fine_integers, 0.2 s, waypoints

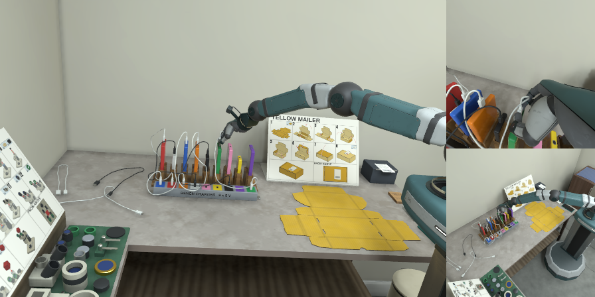R 580 -646 183, 55 5 -83, -5 -100 -9, 2, tips 19 35 107, 19 59 108, 7 45 63. Base. Camera 695 742 707, -9 -93 -37, -99 6 10
57968,-64576,18265,-29397,1062,-8808,150,1892,3528,10741,1855,5854,10810,672,4503,6282,0,0,0

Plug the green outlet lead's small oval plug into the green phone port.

57992,-64530,18148,-29389,1067,-8787,0,2193,6279,8693,2449,3405,8860,674,4502,6295,-1,0,0
